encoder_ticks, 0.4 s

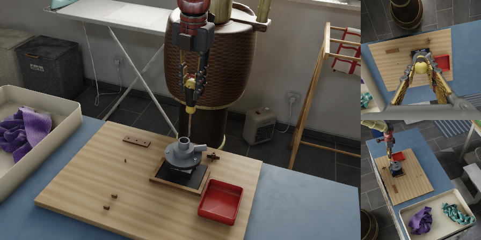R joints -16 9 38 86 3 48 16, 564 161 295, -3 2 -100, 4 100 2, 31. Torso joints 414. Camera 1292 458 759, -74 -33 -59, -44 90 4
1869,2155,2476,3030,2077,2592,2233,31,414

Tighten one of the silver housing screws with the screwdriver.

1853,2164,2470,3022,2046,2609,1635,0,414
